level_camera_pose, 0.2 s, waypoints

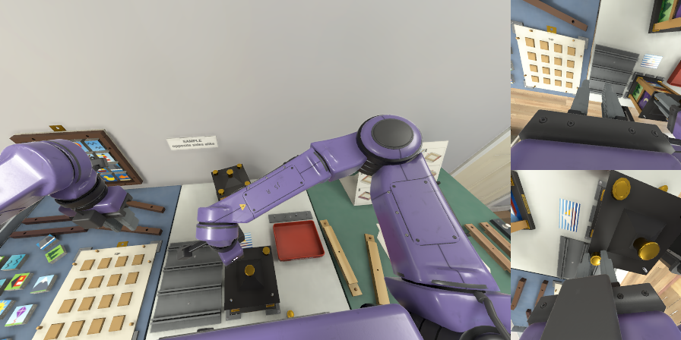R -72 522 150, 0 100 1, 55 0 -84, 19. L -322 403 185, 0 100 0, 99 0 12, 26. Base. Camera 705, 0 74 67, 100 0 0
R482631287500600501555500416019 L419601296500600500599500512026 B500500500

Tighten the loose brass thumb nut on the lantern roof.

R482631287500600501500501400015 L420601296
